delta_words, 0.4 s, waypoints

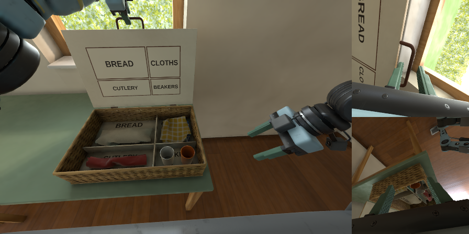R 246 317 192, -47 88 9, -21 -1 -98, 72. L -184 49 584, -6 67 74, -5 -75 66, 30. Base. Head -3 46. Camera 531, 0 72 70, 100 0 0

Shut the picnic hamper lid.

L down 5 away 6 tipaway 0 B500500500 E501499
